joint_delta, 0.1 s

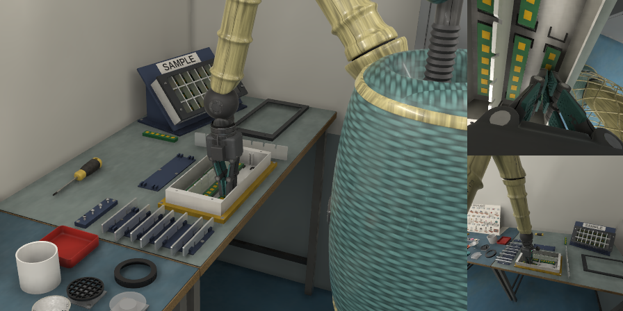R joints 147 17 -17 134 -19 -16 -82, 470 -392 40, -9 2 -100, -97 21 9, 5. Torso joints 593. Base. Camera 185 1008 790, 17 -89 -42, -98 -20 2

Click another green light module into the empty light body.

R486502498505496530501503 B500500500
